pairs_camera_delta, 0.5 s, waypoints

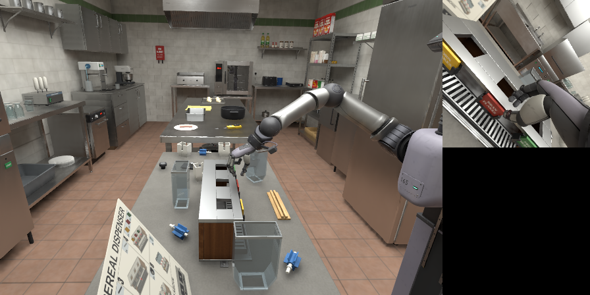R 62 92 899, -7 93 35, -100 -5 -5, 16, tips 13 25 105, 20 53 105, 5 54 106, -8 34 56. Base. Camera 563, 2 -94 -33

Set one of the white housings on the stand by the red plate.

position x=+8 y=-76 z=+191 rotation rx=-1.3 ry=+15.7 rz=+4.0 grip=+1 thumb thumb_x=+0 thumb_y=-1 thumb_z=+0 index index_x=+0 index_y=+0 index_z=+0 middle middle_x=+0 middle_y=+0 middle_z=+0 ring ring_x=+0 ring_y=+0 ring_z=-1 | base forward=+0 left=+0 turn_left=+0.0
